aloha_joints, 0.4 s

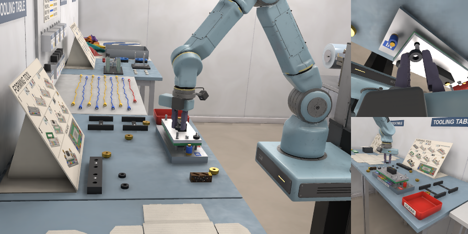R joints 3 26 14 115 -21 47 -44, 501 65 107, 0 0 -100, 76 -65 0, 19. Torso joints 510. Base. Camera 748 1255 480, -18 -94 -27, -98 17 7
[0.051, 0.452, 0.250, 2.003, -0.375, 0.817, -0.772, 0.27, 0.510, 0.000, 0.000, 0.000]

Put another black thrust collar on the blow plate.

[0.058, 0.454, 0.247, 2.013, -0.375, 0.804, -0.775, 0.01, 0.510, 0.000, 0.000, 0.000]
